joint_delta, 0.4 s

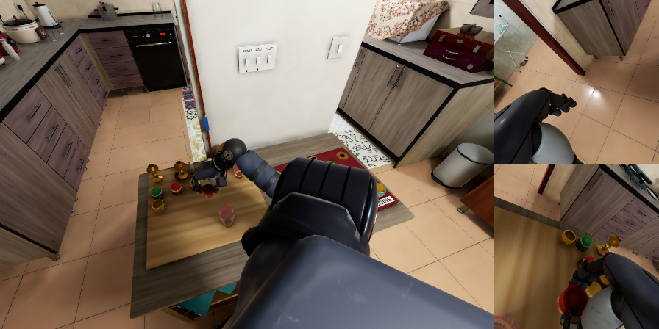R joints -11 27 23 115 48 -78 -26, 419 -378 131, 0 0 -100, 94 35 0, 36, tips 15 21 124, 24 71 125, 7 72 125, -10 43 56, -22 42 51. L joints 60 92 -67 141 52 -69 69, 400 340 297, 0 0 -100, -98 -20 0, 96, tips 15 12 123, 21 -106 124, 4 -106 125, -13 -107 122, -28 -104 102. Torso joints 815. Base. Head -61 47. Camera 88 -70 726, 33 -60 -73, -88 -48 0

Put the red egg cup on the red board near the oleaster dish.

R429507639481526516509485t501518496i499491498m500491498r500500500l500500500 L499500499500499501500500 B500500500
